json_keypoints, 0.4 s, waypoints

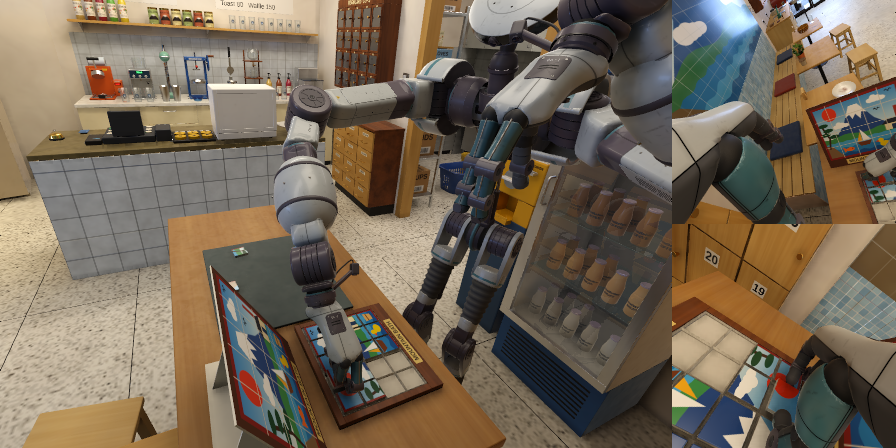R 726 121 31, -1 -1 -100, 30 95 -1, 23, tips 24 28 134, 25 87 135, 9 55 79. L 648 303 505, 0 0 -100, -100 0 0, 119, tips 22 14 152, 30 -130 154, 6 -130 154. Base. Camera 1091 474 666, -60 -65 -47, -75 66 5
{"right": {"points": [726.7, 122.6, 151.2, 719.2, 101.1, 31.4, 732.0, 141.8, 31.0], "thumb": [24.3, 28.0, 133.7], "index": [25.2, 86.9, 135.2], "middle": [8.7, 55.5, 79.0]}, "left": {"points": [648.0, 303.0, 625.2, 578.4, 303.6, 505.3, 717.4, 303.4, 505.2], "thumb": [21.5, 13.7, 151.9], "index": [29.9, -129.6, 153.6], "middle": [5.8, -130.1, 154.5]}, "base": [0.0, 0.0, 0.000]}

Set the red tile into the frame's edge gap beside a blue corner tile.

{"right": {"points": [726.3, 123.0, 149.4, 721.3, 108.8, 29.6, 729.4, 134.8, 29.3], "thumb": [25.1, 40.4, 129.4], "index": [27.2, 74.1, 130.2], "middle": [8.6, 54.7, 79.6]}, "left": {"points": [647.9, 303.8, 625.0, 578.4, 304.3, 505.1, 717.4, 304.1, 505.0]}, "base": [0.1, 0.1, 0.000]}
